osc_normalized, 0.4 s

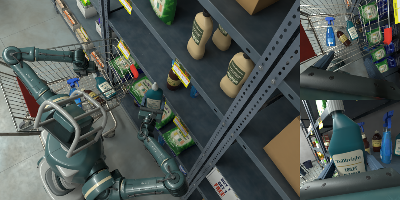R 479 25 1105, 72 69 4, 69 -72 4, 83. L 304 392 972, 21 7 -98, 81 -57 13, 93. Base. Camera -58 -551 2522, 32 36 -88, 82 -56 7

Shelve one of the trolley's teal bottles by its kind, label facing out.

[0.217, -0.565, -0.059, 0.040, 0.014, -0.450, -0.27, 0.052, 0.152, -0.542, -0.117, 0.045, 0.451, -0.69, 0.000, 0.000, 0.000]
